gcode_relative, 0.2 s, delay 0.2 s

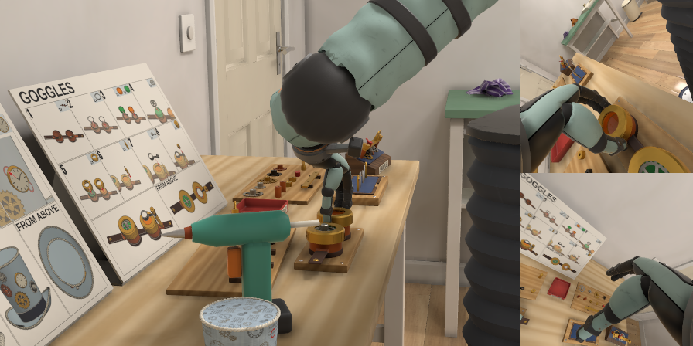R 404 2 407, 0 0 -100, 100 0 0, 81, tips 13 -10 103, 18 89 104, 3 90 105. L 361 100 51, 0 1 -100, -19 98 1, 49, tips 11 -8 105, 20 -70 106, 5 -69 105. Camera -214 1082 374, 57 -79 -22, -81 -58 -3

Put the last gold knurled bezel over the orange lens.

T1 G91 G1 X-0.1 Y0.0 Z0.0
T2 G91 G1 X-0.3 Y-0.7 Z0.1 A0.0 B0.4 C-23.5 S33.5
